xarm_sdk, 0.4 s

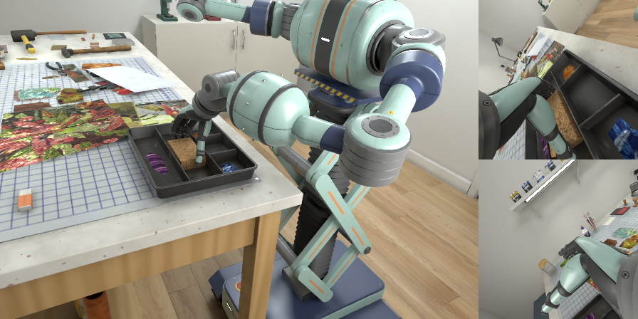R 511 -98 425, 54 77 -34, 80 -59 -9, 96, tips 15 -12 123, 21 106 124, 4 106 125, -13 107 122. L 506 20 26, 27 1 -96, 2 100 2, 96, tips 15 22 118, 21 -112 120, 4 -107 125, -13 -107 121. Camera 754 740 437, -41 -76 -50, -89 45 6
right.set_servo_cartesian([510.8, -98.4, 425.3, -165.2, -69.5, 39.6])
right.set_gripper_position(850)
right.move_thumb(14.9, -12.0, 123.1)
right.move_index(21.1, 105.6, 124.2)
right.move_middle(3.9, 106.3, 125.3)
right.move_ring(-12.6, 106.7, 121.6)
left.set_servo_cartesian([506.1, 20.4, 25.7, 179.1, 15.9, 178.3])
left.set_gripper_position(850)
left.move_thumb(14.8, 21.6, 118.3)
left.move_index(20.8, -111.7, 119.9)
left.move_middle(3.7, -107.1, 125.0)
left.move_ring(-12.5, -107.1, 121.0)

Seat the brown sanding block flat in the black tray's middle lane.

right.set_servo_cartesian([510.5, -98.5, 425.5, -165.2, -69.6, 39.6])
left.set_servo_cartesian([494.0, 43.3, 90.6, 179.1, 15.9, 178.3])
left.move_thumb(15.4, 25.5, 115.8)
left.move_index(20.8, -118.5, 115.6)
left.move_middle(3.7, -119.1, 117.0)
left.move_ring(-12.5, -119.4, 114.1)
